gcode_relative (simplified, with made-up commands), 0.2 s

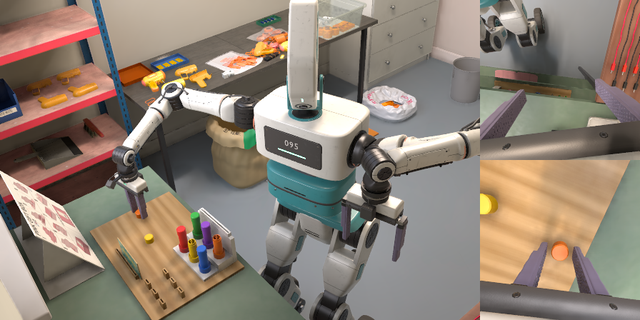R 374 -537 31, 0 0 -100, -8 -100 0, 47. L 289 333 285, 0 0 -100, 0 100 0, 128. Base. Camera 1161 690 1259, -60 -53 -60, -61 79 -9

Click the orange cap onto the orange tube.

T1 G91 G1 X-0.1 Y-0.1 Z-2.6 A0.0 B0.0 C0.0 S21.7
